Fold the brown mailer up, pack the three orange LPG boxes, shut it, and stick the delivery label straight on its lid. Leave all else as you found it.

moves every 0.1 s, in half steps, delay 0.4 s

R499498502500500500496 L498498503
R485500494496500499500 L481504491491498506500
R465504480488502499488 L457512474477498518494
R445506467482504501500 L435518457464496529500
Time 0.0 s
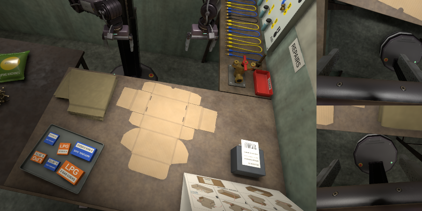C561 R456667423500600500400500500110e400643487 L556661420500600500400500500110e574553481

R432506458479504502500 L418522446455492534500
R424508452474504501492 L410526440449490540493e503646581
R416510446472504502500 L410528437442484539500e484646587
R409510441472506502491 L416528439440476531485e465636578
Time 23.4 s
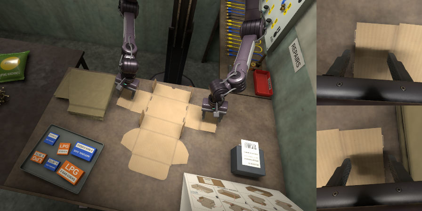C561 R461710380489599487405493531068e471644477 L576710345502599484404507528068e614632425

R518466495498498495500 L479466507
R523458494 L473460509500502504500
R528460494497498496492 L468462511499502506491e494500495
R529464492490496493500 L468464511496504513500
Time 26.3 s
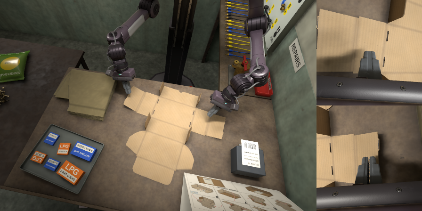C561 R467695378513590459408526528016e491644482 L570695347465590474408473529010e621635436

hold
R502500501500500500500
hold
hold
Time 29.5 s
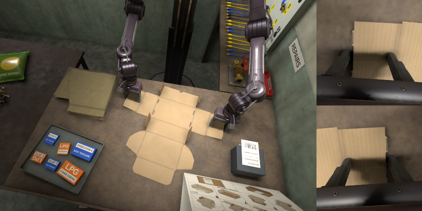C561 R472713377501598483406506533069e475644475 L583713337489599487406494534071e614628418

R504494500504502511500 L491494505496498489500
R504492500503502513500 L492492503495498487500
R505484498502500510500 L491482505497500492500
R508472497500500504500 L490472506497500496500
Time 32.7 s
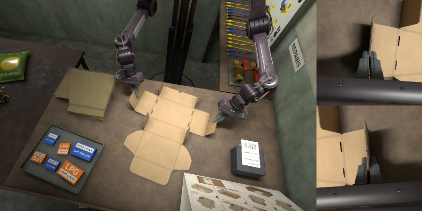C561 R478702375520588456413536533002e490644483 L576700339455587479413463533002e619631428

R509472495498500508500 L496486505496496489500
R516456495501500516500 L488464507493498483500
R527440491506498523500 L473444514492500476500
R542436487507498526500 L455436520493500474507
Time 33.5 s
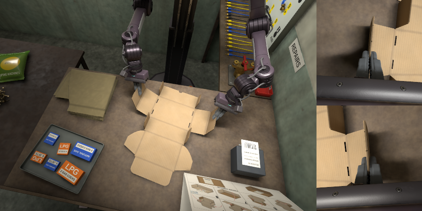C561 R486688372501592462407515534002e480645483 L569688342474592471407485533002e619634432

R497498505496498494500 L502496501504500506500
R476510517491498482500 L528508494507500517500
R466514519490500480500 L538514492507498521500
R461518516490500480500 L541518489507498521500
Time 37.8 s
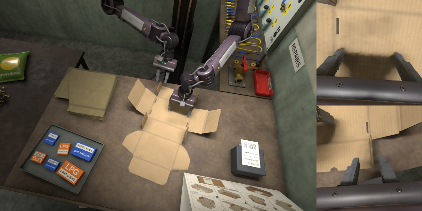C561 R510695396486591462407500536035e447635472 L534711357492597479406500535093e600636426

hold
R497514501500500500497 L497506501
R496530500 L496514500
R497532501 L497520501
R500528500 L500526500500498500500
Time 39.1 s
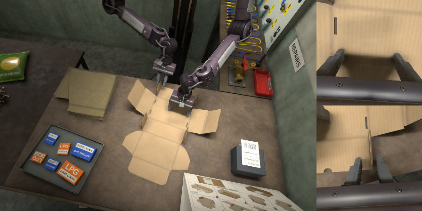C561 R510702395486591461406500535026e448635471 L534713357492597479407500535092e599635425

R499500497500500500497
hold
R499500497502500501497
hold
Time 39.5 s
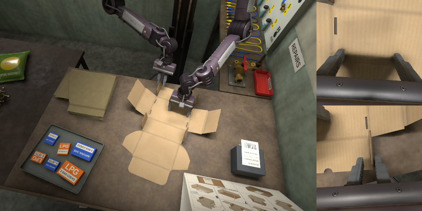C561 R510702396486591462406501535020e448636472 L534713357492597479407500535092e599635425

R500500500500500500497
hold
R499500497500500500497
hold
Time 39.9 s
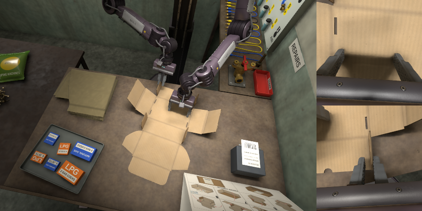C561 R510702395486591462406500535014e448636472 L534713357492597479407500535092e599635425

R499500497500500500497
hold
hold
R500500496
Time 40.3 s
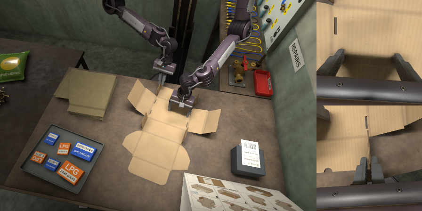C561 R510702396486591462406500535007e448636471 L534713357492597479407500535092e599635425

R498494490504500497500
R496486480506500496500
R491480469509500495500
R487476458510500494500
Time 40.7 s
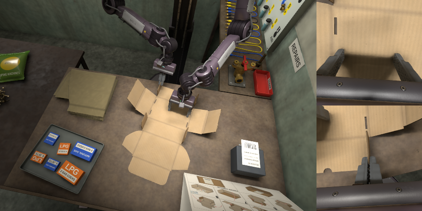C561 R510702396485591462406499535002e448636471 L534713357492597479406500535092e599635425

R484480446512502495500
R481488435512502493500
R478502431515502492507
R477516433515502492500
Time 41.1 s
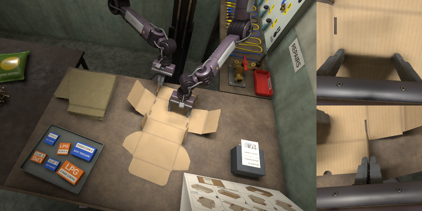C561 R508699391488595470406499534003e457640477 L533712356492597478406500534091e598635425

R479530438515502492500
R483536449514502494500
R488536465513500495500
R492532476509502495500
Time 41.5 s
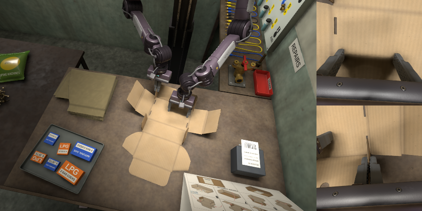C561 R503698377494598484406500535003e475644471 L533713356492597478406500534091e599635425

R497522487505502498500
R500512496
hold
hold
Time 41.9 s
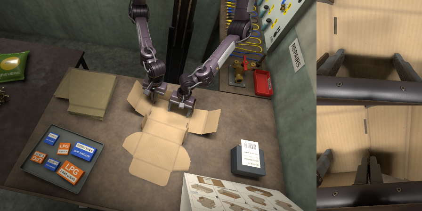C561 R500703370497600493406500535003e481642461 L533713356492597478406500534091e599635425

R500500500500500500500
hold
hold
hold
R500500500500500500500
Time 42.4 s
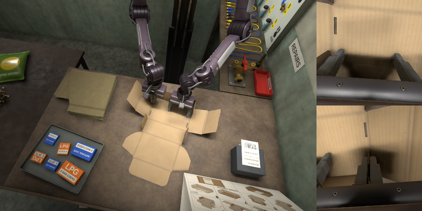C561 R500704370497600493406500535003e482642460 L533713356492597478406500534091e599635425

hold
hold
hold
R501502498500500500527
hold
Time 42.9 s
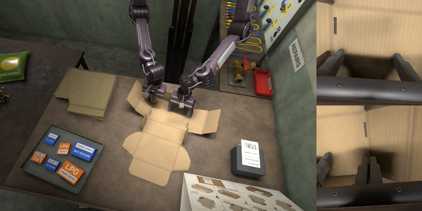C561 R500703370497600493406500534003e481642460 L533713356492597478406500534091e599635425

hold
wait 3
R499500502503500499505
hold
R498500499500500500500 L504528506503502499493
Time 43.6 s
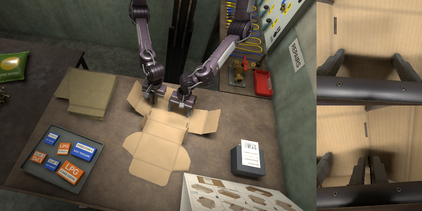C561 R500704369497600493406500534030e481642460 L533713356492597478406500534091e599635425

R498490499495502502500 L505512504
R499476497489502504510 L507488504503502499477
R504456495484502505500 L510454494
R512436493476500508523 L510418480500500500485
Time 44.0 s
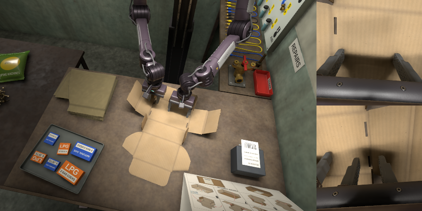C561 R500703370497600493406500534034e482642460 L533713356492597478406500534091e598635425

R536444486470500512500 L510418456
R560468478464500514522 L507436427500500500491
R558512473476500508500 L505458404
R541556476495500502504 L505474395501500498491
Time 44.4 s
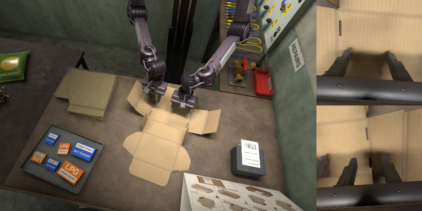C561 R501694367493598481406500535058e477643464 L535703354493598480406500535056e598636426

R528574483504500497500 L506480398
R514570494505500498500 L506482405
R506556501 L506498434499500502500
R503540504 L502520470
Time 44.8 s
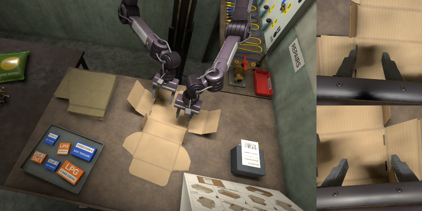C561 R513699362487593466407500535084e470639457 L536693331493598481406500535038e590626413

R500524504 L502524492
hold
L503500504498500499500
R499498502501500498500
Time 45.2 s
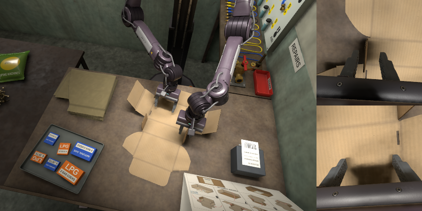C561 R515710361487594468407499536084e474639454 L537695318492598482406499535038e582613402

hold
hold
hold
hold
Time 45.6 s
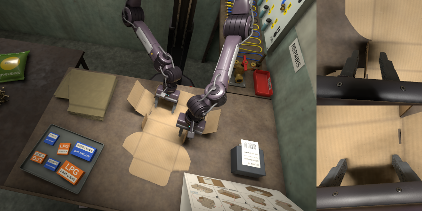C561 R514710361488594468407500536084e474639454 L537695318493598481406500535038e581612401

hold
L503496508
hold
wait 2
R499508497500498500500 L504514502500498500497
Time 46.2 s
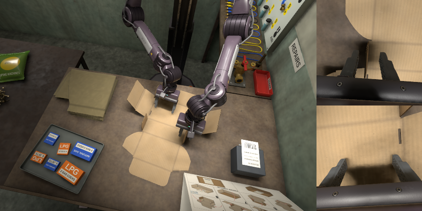C561 R514711361488594468406500535084e474639454 L537695318493598481406500535038e582613402

R500516496500496500500 L504528500
R499520497 L502530501
R500524500 L500526504
R497526501 L500516504498500499497
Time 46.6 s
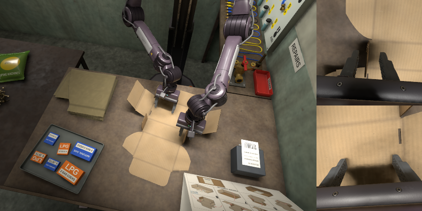C561 R514711361488594468406500535084e474639454 L537696318493598481406500535038e581612401

R497526501500500500500
L501500498500500500497
hold
L500500500500500500497
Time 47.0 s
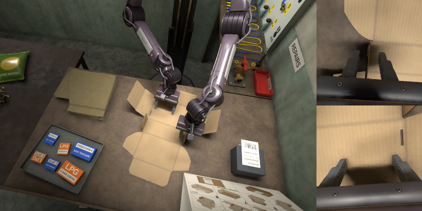C561 R515712360488594467406500534084e475638452 L538702318493598481406500534032e576608400

hold
L503500499500500500497
hold
L501498498502500501497
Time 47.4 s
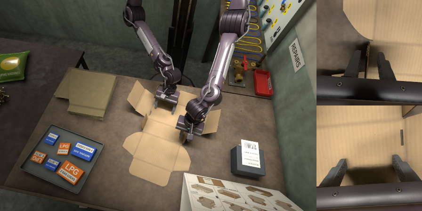C561 R515712360488594467406500534084e475638452 L538702318493598480406500534026e575608400

L500500500
L500500500500500500497
hold
L502500501500500500497
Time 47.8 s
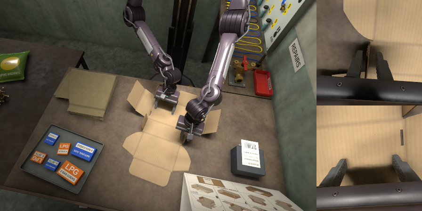C561 R515712360488594468406500534084e475638452 L538702318493598480406500534020e575608400

hold
L502500501500500500497
hold
L501500498500500500497
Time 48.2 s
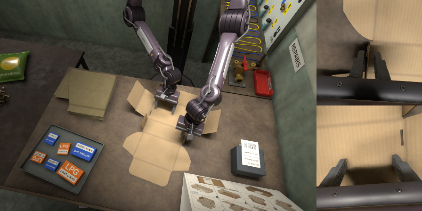C561 R515712360488594468406500534084e475638452 L538702318493598480406500534014e575608400

hold
L500498500500500500497
L502500501
hold
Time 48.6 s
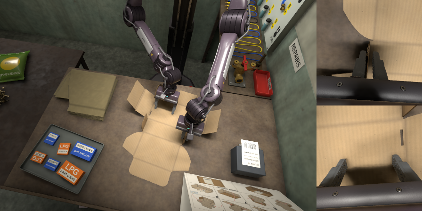C561 R515712360488594468406500534084e475638452 L538702318493598480406500534007e575608400

L502498501
L505492503499498502500
L507486512496500503500
L512478526495500502500e564550525
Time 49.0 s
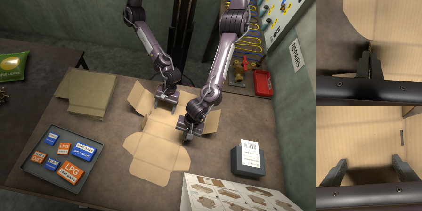C561 R515712360488594468406500534084e475638452 L538702318493598480406500534002e575608400

L514476540495500502500e567550531
L517480551495500502507
L520488559495502502500
L521500562495502502500
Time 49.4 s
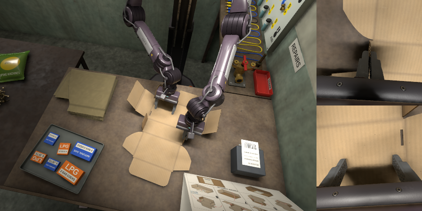C561 R515712360488594468406500534084e475638452 L538701320492597478406500534003e585616404

L521512562495502502500
L520524559496502503500
L517532551496502503500
L514534540497502501500
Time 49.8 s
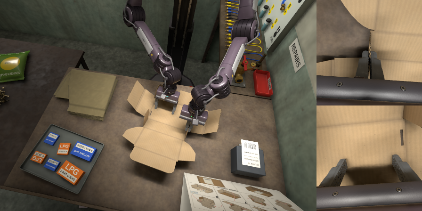C561 R515712360488594468406500533084e475638452 L543697331489594469406500533003e601628415

L508532529497502501500
L504522515
hold
hold
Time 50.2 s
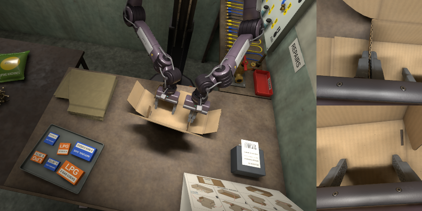C561 R515712360488594467406500533084e475638452 L547701342487592464406500533003e611632424

L500508500503500499490
L500510500500500500500
L501514503495500502500
R496522503500500500487 L503520504488500505500
